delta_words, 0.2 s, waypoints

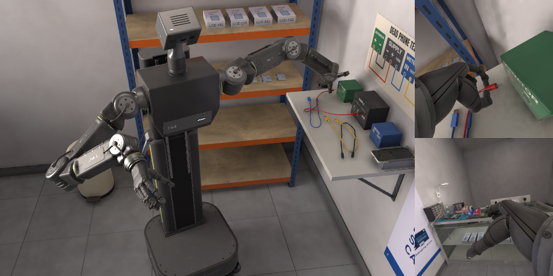R -137 730 721, 79 52 -31, -17 -30 -94, 81, tips 13 -10 103, 18 89 104, 3 90 105, -11 90 102, -24 88 86. L 581 996 1676, 24 97 3, 16 -1 -99, 1, tips 15 -27 91, 22 -44 92, 5 -38 53, -9 -36 47, -19 -35 42. Base. Camera 1026, -2 60 80, 100 4 0

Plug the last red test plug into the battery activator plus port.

R left 1 tipaway 0 L right 2 down 1 tipaway 0 close 1t503490495i496509494m500501501r501501501l500500500 B500500500
